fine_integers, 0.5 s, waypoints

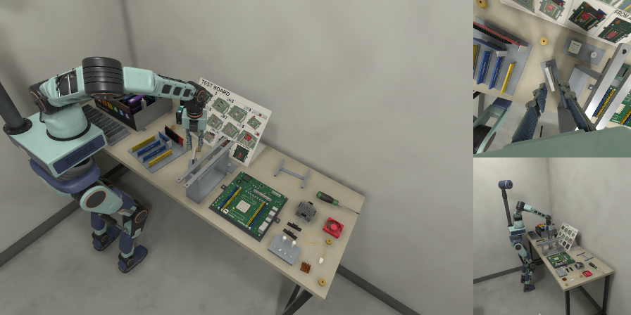R 347 -349 157, 1 1 -100, 55 -84 0, 28. Base. Camera -302 -895 1009, 61 31 -73, 55 -83 11
34728,-34852,15651,-30052,-8978,-188,2832,0,0,0

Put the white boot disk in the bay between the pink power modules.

34985,-34117,10411,-30019,-9186,-229,2834,2,-6,0
